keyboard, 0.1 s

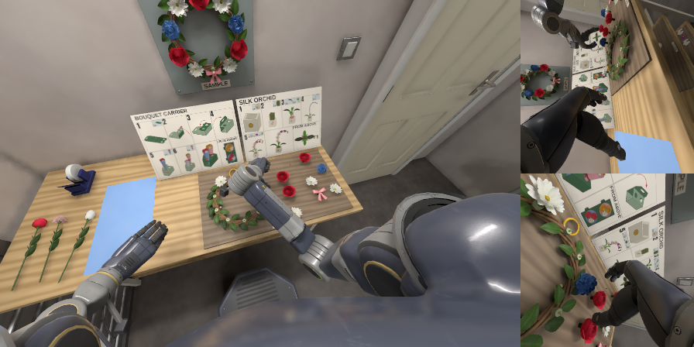R 19 592 396, 52 85 13, -25 0 97, 73, tips 15 2 124, 24 90 125, 6 91 125, -10 40 66, -22 39 60. L -356 574 135, -40 73 56, -75 9 -66, 96, tips 15 12 123, 21 -106 124, 4 -106 125, -13 -107 122, -28 -104 102. Base. Head -15 55. Camera 709, 0 82 57, 100 0 0

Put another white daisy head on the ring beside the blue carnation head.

R> d22 s1 e2 x1
